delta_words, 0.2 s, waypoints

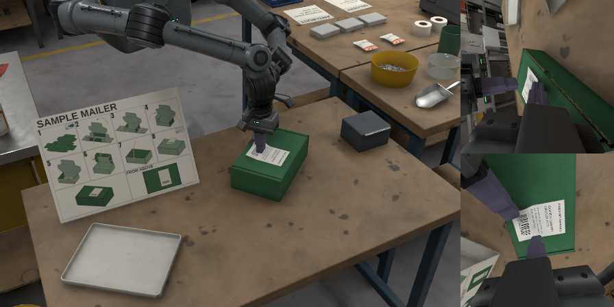R 70 875 1160, 3 100 2, 90 -1 -43, 0. L 63 897 1238, -17 57 -80, 12 82 56, 0. Base. Camera 1002, -1 61 79, 100 2 0

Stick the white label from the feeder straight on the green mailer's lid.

R right 1 down 1 away 2 tipaway 0 open 1 L right 1 near 1 tipaway 0 B500500500
